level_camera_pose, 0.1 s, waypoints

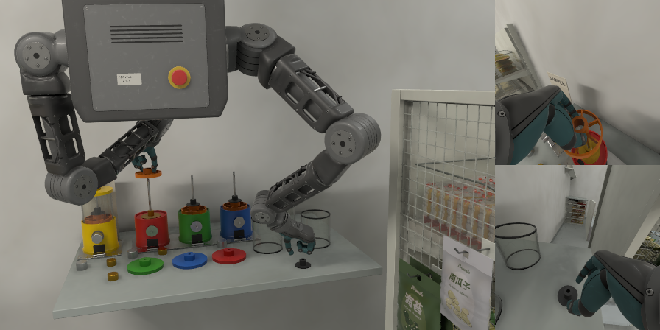R 144 516 1281, 1 91 42, 100 0 -1, 23, tips 15 21 124, 15 73 125, 6 44 74, -10 40 66. L -357 288 1512, 13 91 38, 94 1 -33, 17, tips 14 -25 124, 14 -70 125, 7 -45 63, -10 -43 56. Base. Camera 572, -1 19 98, 100 3 0
R536629570501591542600500499023t500500500i500500500m500500500r500500500 L411572628513591538594501467017t500500500i500500500m500500500r500500500 B500500500

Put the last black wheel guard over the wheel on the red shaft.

R539631568502591541600500496022t500501500i500499500 L409573631511592539595501470003t501480494i504519495 B501500500
